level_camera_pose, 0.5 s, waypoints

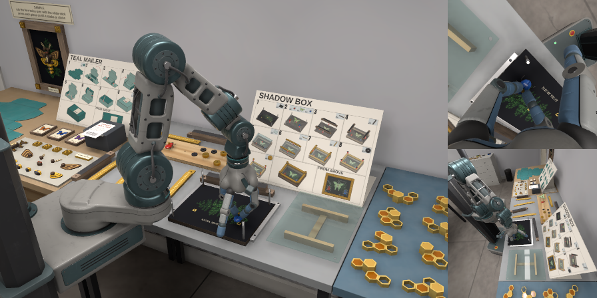R 12 785 1050, 0 100 0, -87 0 49, 4, tips 0 -11 157, 107 0 151, 0 12 157, -106 0 152. Base. Camera 846, -2 48 88, 100 4 0
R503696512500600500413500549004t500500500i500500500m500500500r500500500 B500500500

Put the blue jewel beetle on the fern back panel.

R503701513500600500413500549000t500503499i504500497m500496498r496500497
